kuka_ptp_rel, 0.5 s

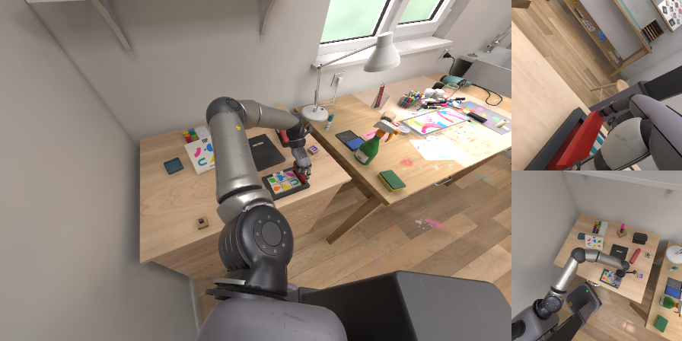R joints 119 60 -85 87 -146 73 -65, -73 -523 859, 0 0 -100, -48 88 0, 53, tips 12 -6 104, 13 82 105, 5 38 52, -9 36 47. Torso joints 742. Base. Head -83 52. Camera 58 -78 1408, 7 -61 -79, -99 -12 0

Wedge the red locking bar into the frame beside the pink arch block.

PTP_REL {A1 -6.57, A2 2.58, A3 6.64, A4 -5.19, A5 -2.44, A6 3.75, A7 2.91}
GRIP(38.1)
SET_torso({t1 0.9})
